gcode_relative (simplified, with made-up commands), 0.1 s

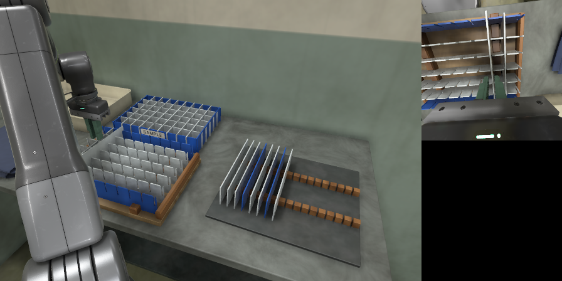R 507 363 138, 0 -1 -100, 0 100 -1, 13. Base. Camera -76 -238 630, 78 29 -56, 35 -94 0

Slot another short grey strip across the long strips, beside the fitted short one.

G91 G1 X-16.9 Y0.0 Z0.3
